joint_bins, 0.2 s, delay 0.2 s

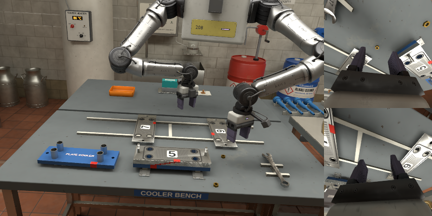R joints 45 30 -108 130 34 -88 64, 192 -81 126, 1 0 -100, -69 72 0, 59. L joints 66 36 -105 101 63 -67 -63, 444 162 128, 1 1 -100, 70 -72 0, 59. Torso joints 572. Base. Camera 1378 58 606, -90 -20 -39, -24 97 5

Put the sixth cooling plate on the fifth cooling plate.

106 107 128 120 114 111 158 160 128 128 123 135 122 130 113 160 128 128 128 128
